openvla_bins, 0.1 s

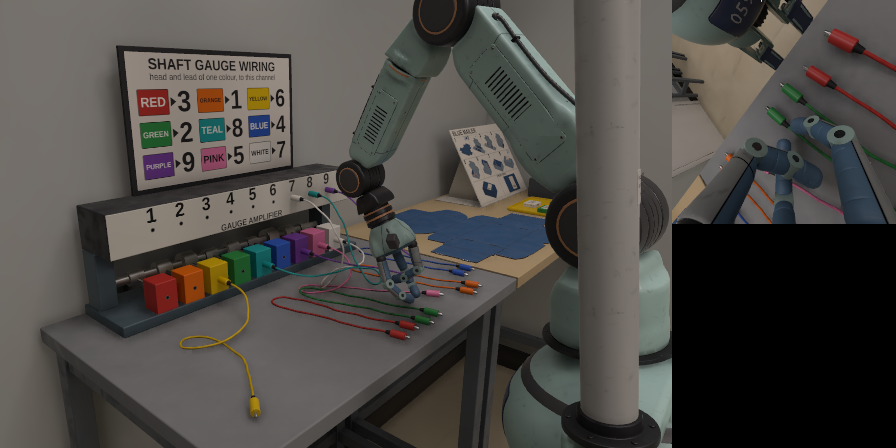R 155 133 1008, 43 90 -1, -75 36 55, 26, tips 0 28 102, 15 8 146, -16 9 146. Base. Camera 1295, 1 -96 -27

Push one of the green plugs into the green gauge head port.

130 130 129 129 129 128 47 128 128 128 128 128 128 128 128 128 128 128 128
